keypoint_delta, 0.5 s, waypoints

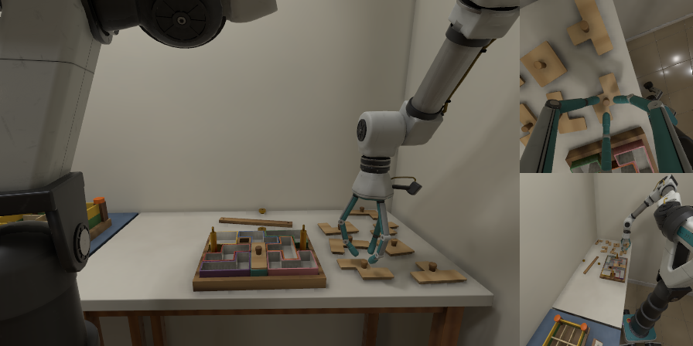R 248 333 544, 0 100 0, -77 0 -64, 31, tips 0 -22 199, 19 11 200, -19 11 199. Base. Camera 382, 0 24 97, 100 1 0

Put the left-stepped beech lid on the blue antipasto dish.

R499515499493500495506500506t500504500i495497500m504498500 B500500500
